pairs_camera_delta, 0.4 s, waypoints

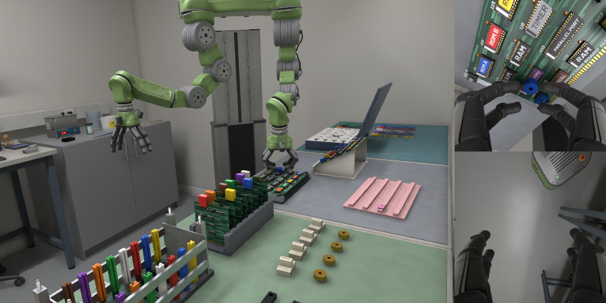R -376 -10 1245, 6 96 26, 92 4 -39, 126, tips 18 -74 147, 18 74 147, -18 74 147, -18 -74 147. L 201 66 1217, 7 90 42, -100 5 8, 29, tips 18 23 131, 18 -22 131, -18 -21 131, -18 21 131. Base. Camera 425, -6 -96 -26

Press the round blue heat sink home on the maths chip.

R: position x=+0 y=+0 z=+0 middle middle_x=+0 middle_y=+0 middle_z=+0 | L: position x=+0 y=-14 z=-3 rotation rx=-3.2 ry=+0.1 rz=+0.3 grip=-14 thumb thumb_x=+0 thumb_y=-8 thumb_z=+0 index index_x=+0 index_y=+7 index_z=+0 middle middle_x=+0 middle_y=+6 middle_z=+0 ring ring_x=+0 ring_y=-6 ring_z=+0 | base forward=+0 left=+0 turn_left=+0.0
